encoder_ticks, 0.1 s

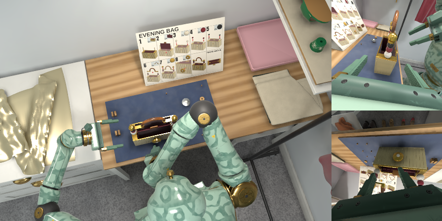R joints 135 -1 -108 131 -130 118 -90, 372 -63 181, 57 -37 -73, 16 92 -34, 62. L joints 72 46 -65 91 -63 75 -98, 508 93 155, -17 -93 -33, -98 18 0, 104. Torso joints 249. Base. Camera 148 23 1386, 29 -13 -95, -40 -92 0
3582,2031,819,3538,573,3385,1021,62,2868,2575,1304,3080,1326,2896,932,104,249,0,0,2048

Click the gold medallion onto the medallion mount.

3583,2031,820,3537,576,3386,1019,62,2880,2582,1310,3080,1328,2911,936,104,249,0,0,2048
